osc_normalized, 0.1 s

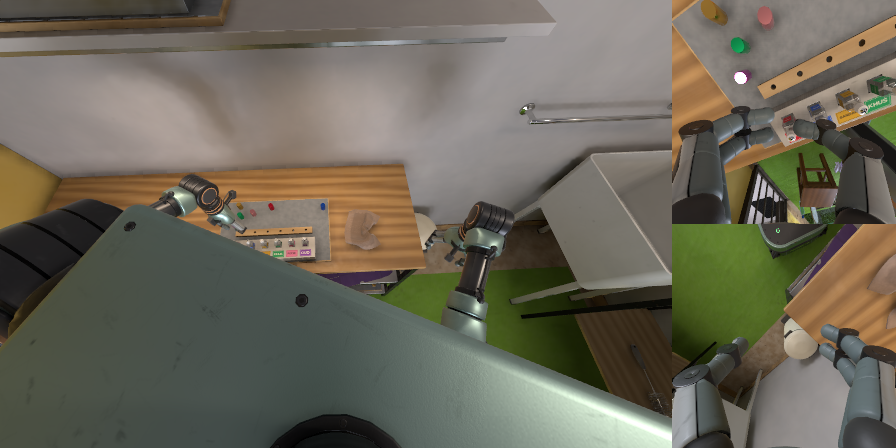R 453 -206 164, 0 0 -100, 32 95 0, 80, tips 0 -49 146, 12 48 146, -12 48 146. L 292 483 116, 0 -1 -100, -7 -100 1, 18, tips 0 18 129, 12 -17 131, -12 -18 131. Base. Head 22 64. Camera 108 24 865, 40 16 -90, 37 -93 0

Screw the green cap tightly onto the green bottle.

[0.000, 0.000, 0.000, 0.000, 0.000, 0.000, -0.27, 0.000, 0.000, 0.000, 0.000, 0.000, 0.000, 0.000, 0.000, 0.000, 0.041, 0.012, -0.060, 0.008, 0.008, 0.212, 0.72, 0.000, 0.000, 0.000, 0.000, 0.000, 0.000, 0.000, 0.000, 0.000, 0.000, 0.000, 0.000, 0.000, 0.000]
